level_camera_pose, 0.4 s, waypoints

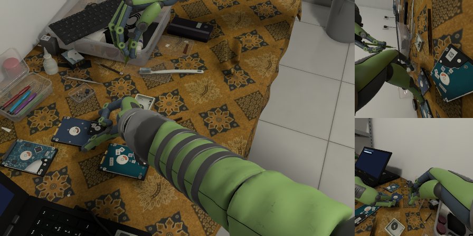R -100 571 645, -37 82 -43, -91 -41 0, 1, tips 15 34 146, 23 49 143, 7 50 144. L -171 667 507, -77 62 16, -22 -2 -98, 55, tips 15 8 143, 15 -90 144, 7 -33 81. Camera 1453, 0 78 63, 100 0 0
R475643411463582457409459500001t500500500i500500500m500500500 L457667377423562516478498402055t500500500i500500500m500500500

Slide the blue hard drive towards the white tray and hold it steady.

R475643411463582457409459500000t502509499i499496498m499495497 L456669379423562516478498402055t501501499
